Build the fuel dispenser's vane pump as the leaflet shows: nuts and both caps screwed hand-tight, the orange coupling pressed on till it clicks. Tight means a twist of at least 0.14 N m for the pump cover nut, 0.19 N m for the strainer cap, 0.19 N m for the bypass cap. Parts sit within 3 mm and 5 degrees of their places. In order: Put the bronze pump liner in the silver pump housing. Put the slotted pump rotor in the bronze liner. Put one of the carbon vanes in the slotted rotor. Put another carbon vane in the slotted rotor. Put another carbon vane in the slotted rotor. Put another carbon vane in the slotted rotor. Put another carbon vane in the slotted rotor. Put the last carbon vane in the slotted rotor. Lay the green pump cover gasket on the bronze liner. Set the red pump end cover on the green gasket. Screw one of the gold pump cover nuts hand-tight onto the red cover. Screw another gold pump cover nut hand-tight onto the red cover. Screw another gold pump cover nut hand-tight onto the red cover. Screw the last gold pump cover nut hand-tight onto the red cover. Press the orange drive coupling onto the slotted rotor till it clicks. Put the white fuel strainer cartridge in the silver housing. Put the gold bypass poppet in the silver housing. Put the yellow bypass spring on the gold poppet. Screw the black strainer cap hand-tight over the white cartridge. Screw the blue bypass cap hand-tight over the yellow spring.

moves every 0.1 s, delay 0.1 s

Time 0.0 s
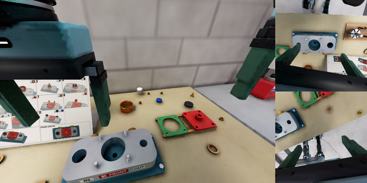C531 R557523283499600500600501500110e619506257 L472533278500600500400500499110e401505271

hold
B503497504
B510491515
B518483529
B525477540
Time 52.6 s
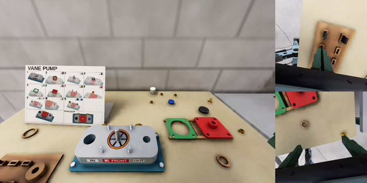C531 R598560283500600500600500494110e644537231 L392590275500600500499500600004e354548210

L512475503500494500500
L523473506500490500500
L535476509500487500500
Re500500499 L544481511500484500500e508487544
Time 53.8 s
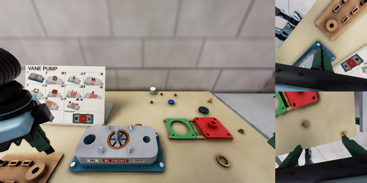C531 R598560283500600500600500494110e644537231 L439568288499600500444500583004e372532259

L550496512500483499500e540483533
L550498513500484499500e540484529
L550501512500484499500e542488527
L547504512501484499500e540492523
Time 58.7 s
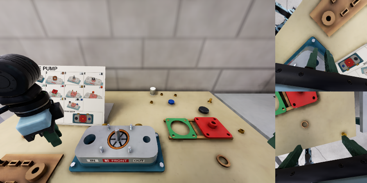C531 R598560283500600500600500494110e644537231 L434574295500600500446500584020e372534259

L450507496500515501500
L450509496500515501500
L450510496500515501500
L450510496500515501500
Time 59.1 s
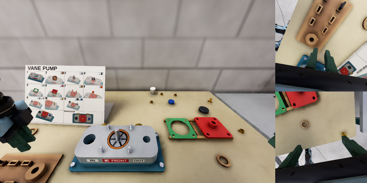C531 R598560283500600500600500494110e644537231 L412578293500600500467500594020e361540242

L450511495500515500500
L451512495500515500500
L453512496501514501500
L464512497500512501500
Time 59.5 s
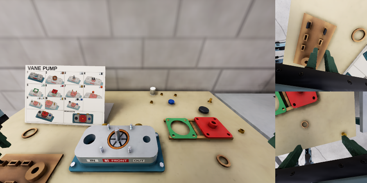C531 R598560283500600500600500494110e644537231 L390583290500600500489500599020e356545226

L475510498500509501500
L487506499
L496502500
L500500500500500500500
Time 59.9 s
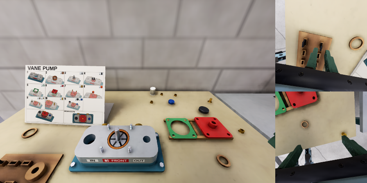C531 R598560283500600500600500494110e644537231 L381586289500600500499500600020e355547219

hold
L500501500
L500507500
L499514500
L499516500
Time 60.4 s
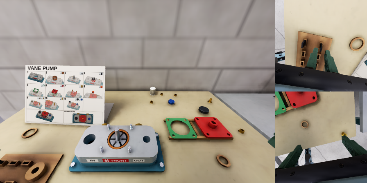C531 R598560283500600500600500494110e644537231 L381589289500600500500500600020e355547219

L499514500
L500508499
hold
L500500500
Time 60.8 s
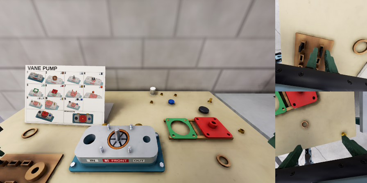C531 R598560283500600500600500494110e644537231 L380593289500600500499500600020e355548218

L500500500500500500480
hold
hold
hold
hold
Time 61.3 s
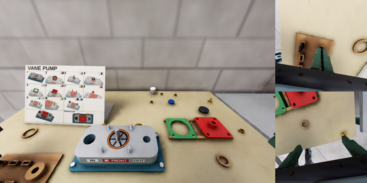C531 R598560283500600500600500494110e644537231 L380593289500600500499500600004e355548218

hold
L500493500
L500486500
L500481501
L502479501
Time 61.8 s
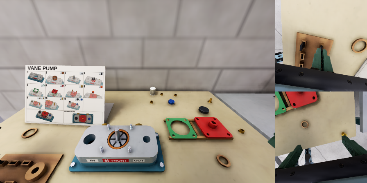C531 R598560283500600500600500494110e644537231 L380590289500600500499500600004e355547218

L514479503500505500500
L529481506500510500500
Re500500499 L540484508499512500500e505490527
L546487509499514500500
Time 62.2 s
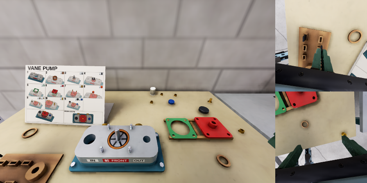C531 R598560283500600500600500494110e644537231 L387581291500600500507500600004e356546224

L548488510500515500500
L549490509500515499500
L549489510500514499500
L548490510500514500500e519487538
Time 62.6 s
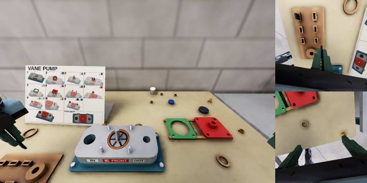C531 R598560283500600500600500494110e644537231 L407576295500600500529500596004e360542240

L548491510500515500500e521487537
L548491510500515499500e525487537
L549492510500514499500e526488535
L549493510500514500500
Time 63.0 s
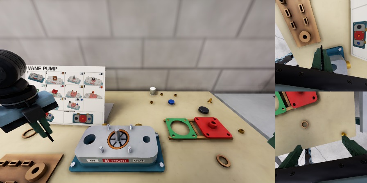C531 R598560283500600500600500494110e644537231 L429572300500600500549501587004e370536257

L549493510500515500500
L549494509500515499500
L549495509501514499500e537492529
L549496510501514500500e540491527
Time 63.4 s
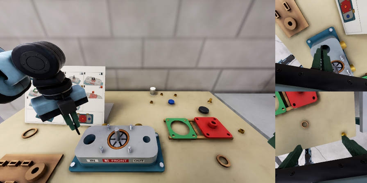C531 R598560283500600500600500494110e644537231 L450569305500600499568501574004e384532272

L549498510500515500500e542493525
L546502509500514500500e539497521
L535507507500511499500
L523510505500508499500
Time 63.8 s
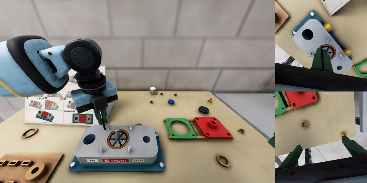C531 R598560283500600500600500494110e644537231 L471568309499600500582501557004e402529283

L511507503501504499500
hold
hold
hold
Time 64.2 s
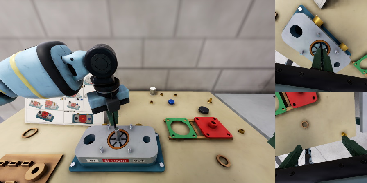C531 R598560283500600500600500494110e644537231 L478571311500600500586500551004e407531286

L500511499500500501500
L500520497
L500520498
L500514499
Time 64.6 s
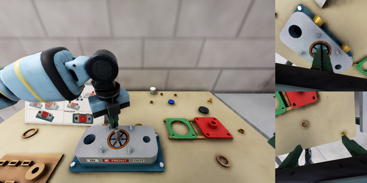C531 R598560283500600500600500494110e644537231 L478575310499600500586500551004e407533286

L500507500
hold
hold
hold
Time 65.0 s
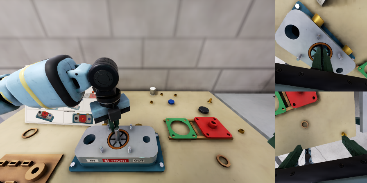C531 R598560283500600500600500494110e644537231 L478579310500600500586500551004e407535287

L500507499
L500513499
L500515499e498504500
L500513499
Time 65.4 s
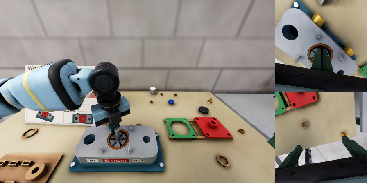C531 R598560283500600500600500494110e644537231 L478583310500600500586500551004e406537287

L500507499
L499503500499500500510
hold
hold
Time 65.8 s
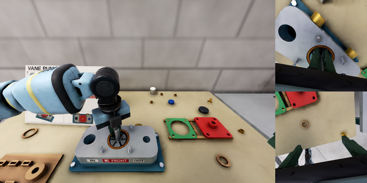C531 R598560283500600500600500494110e644537231 L478585310500600500586500551014e406538287

hold
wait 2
L500494500
L499487500501499500506
L490479500501495500500
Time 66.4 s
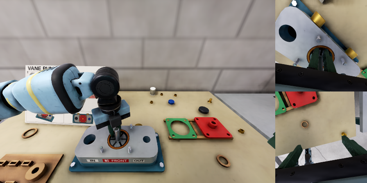C531 R598560283500600500600500494110e644537231 L478584310500600500586500551014e406537287

L478474499500491500500
L463478499500488500500
L452486497500486500500e463494478
L447493495500485500500e459497473
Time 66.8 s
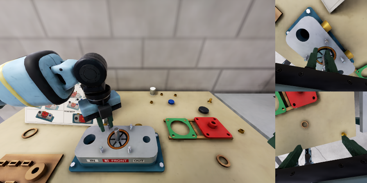C531 R598560283500600500600500494110e644537231 L469575309500600501579500561020e399534283

L446497493499485500500e459502470
L446500492499486501500
L446502490500486501500
L448504487500485500500
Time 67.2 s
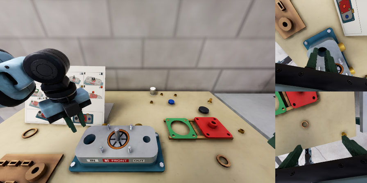C531 R598560283500600500600500494110e644537231 L445573306500600500563500577020e381534269

L448505485500485500500
L449506484500486501500e471507458
L449508482500486501500
L451508480500486500500
